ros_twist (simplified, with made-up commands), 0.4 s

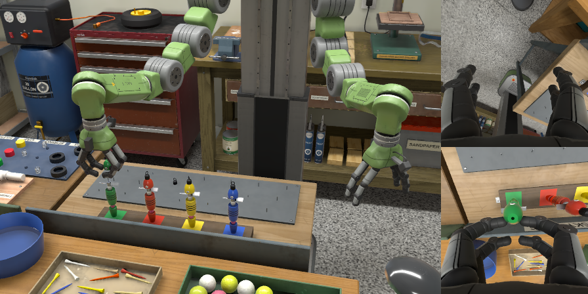R 636 -364 181, 0 0 -100, 4 100 0, 17, tips 18 -18 131, 18 15 131, -18 14 130, -18 -13 130. L 538 365 162, 0 1 -100, 53 -85 -1, 126, tips 18 74 147, 18 -74 147, -18 -74 147, -18 74 147. Base. Camera 1589 222 871, -84 -22 -50, -24 97 -2

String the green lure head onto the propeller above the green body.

right_twist: {linear: {x: 0.021, y: -0.002, z: 0.000}, angular: {x: 0.00, y: 0.00, z: 0.00}}
right_gripper: {position: 0.014}
right_thumb: {thumb_x: 0.000, thumb_y: 0.000, thumb_z: 0.000}
right_index: {index_x: 0.000, index_y: 0.000, index_z: 0.000}
right_middle: {middle_x: 0.000, middle_y: 0.000, middle_z: 0.000}
right_ring: {ring_x: 0.000, ring_y: 0.000, ring_z: 0.000}
left_twist: {linear: {x: 0.000, y: 0.000, z: 0.000}, angular: {x: 0.00, y: 0.00, z: 0.00}}
left_gripper: {position: 0.126}
left_thumb: {thumb_x: 0.000, thumb_y: 0.000, thumb_z: 0.000}
left_index: {index_x: 0.000, index_y: 0.000, index_z: 0.000}
left_middle: {middle_x: 0.000, middle_y: 0.000, middle_z: 0.000}
left_ring: {ring_x: 0.000, ring_y: 0.000, ring_z: 0.000}
cmd_vel: {linear: {x: 0.000, y: 0.000}, angular: {z: 0.000}}
